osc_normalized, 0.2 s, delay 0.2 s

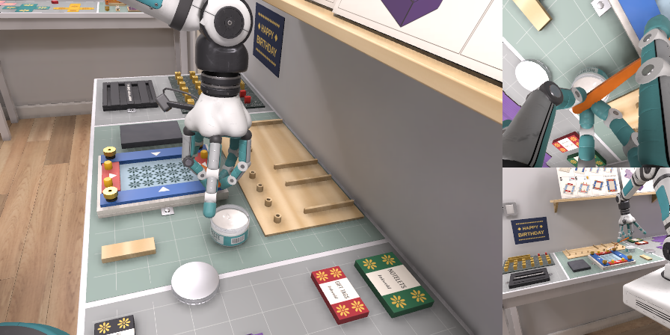R 550 -251 104, -10 -10 -99, 95 -31 -6, 11, tips 0 -13 146, 94 -31 144, 8 11 145, -7 11 145, -99 -32 141. Base. Camera 288 -686 462, 51 66 -55, 81 -58 6

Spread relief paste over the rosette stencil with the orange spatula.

[0.007, 0.105, -0.124, 0.120, -0.021, -0.012, 0.76, 0.000, 0.000, 0.000, 0.000, 0.000, 0.000, 0.000, 0.000, 0.000, 0.000, 0.000, 0.000, 0.000, 0.000, 0.000, 0.000, 0.000, 0.000]
